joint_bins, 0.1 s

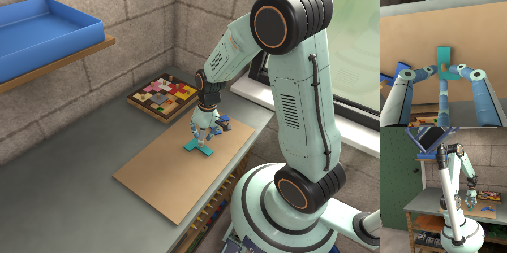R joints 113 22 130 18 34 -87, -171 -344 60, 0 0 -100, 75 -66 0, 29, tips 0 -22 146, 19 11 147, -20 11 147. Torso joints 196. Base. Camera 430 -88 737, -64 -33 -69, -51 86 7

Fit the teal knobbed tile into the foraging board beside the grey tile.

128 130 129 130 125 126 46 128 129 128 126 126 127 130 127 127 128 128 128 128
